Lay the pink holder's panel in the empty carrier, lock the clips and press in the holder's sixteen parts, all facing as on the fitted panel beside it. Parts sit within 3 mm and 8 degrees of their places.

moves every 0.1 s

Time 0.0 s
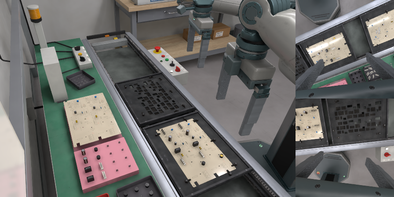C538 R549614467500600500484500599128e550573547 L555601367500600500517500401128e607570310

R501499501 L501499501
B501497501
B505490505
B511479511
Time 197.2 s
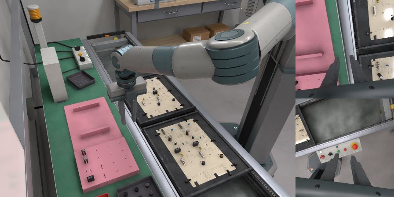C538 R513595575500600500504500600036e556542647 L482653412500600501591500540030e547557363

L473495433
L473495433
L473495434500501500500
L472495434
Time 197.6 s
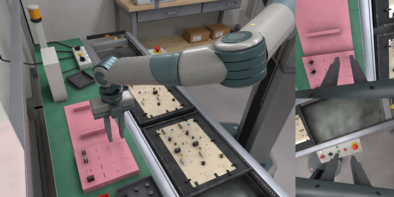C538 R513595575500600500504500600036e556542647 L473652392500600501592500540030e549557362

L473495434
L473495434
L474496436
L477501444
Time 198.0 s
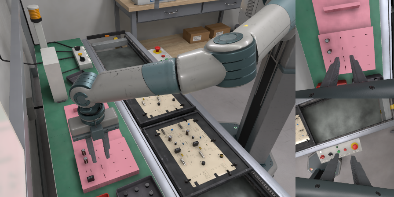C538 R513595575500600500504500600036e556542647 L463650367501600502592499539030e545559365

L483507457499501501500
L490508474498501501500
hold
hold
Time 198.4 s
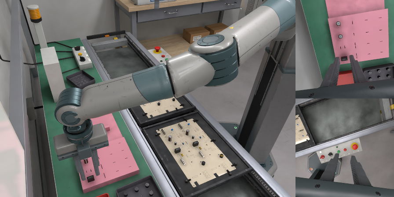C538 R513595575500600500504500600036e556542647 L458652355500600501592499539030e539563372

hold
hold
hold
hold
hold
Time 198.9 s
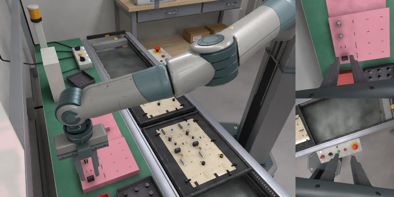C538 R513595575500600500504500600036e556542647 L458653355500600500592500539030e539563372

L501498503
hold
hold
hold
L501505501
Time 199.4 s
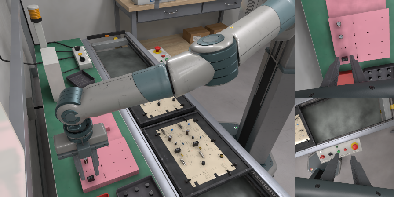C538 R513595575500600500504500600036e556542647 L457652356500600500592500539030e539563372

L501511501
L502513501
L502509501
L502504500
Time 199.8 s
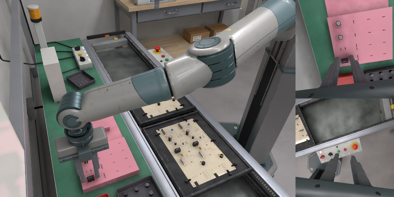C538 R513595575500600500504500600036e556542647 L457656356500600500592500539030e538565373

hold
hold
hold
L501498501500500500485
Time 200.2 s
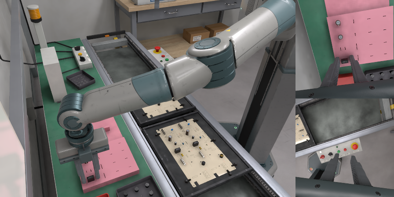C538 R513595575500600500504500600036e556542647 L457657356500600500592500539030e538565373

hold
hold
hold
hold
L502499501500500500494
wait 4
L502498500
hold
hold
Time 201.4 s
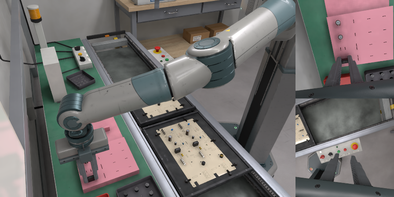C538 R513595575500600500504500600036e556542647 L458657356500600500592500539019e538565373

L502496501
L502493501
L502489501
L503486503
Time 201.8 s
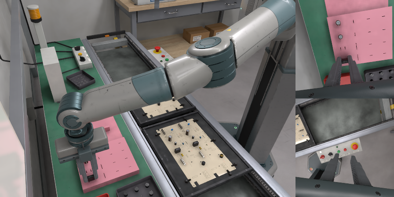C538 R513595575500600500504500600036e556542647 L458656356500600500592500539019e538564372

L505481512
L509479525e510482487
L514485543500499500500
L519493557
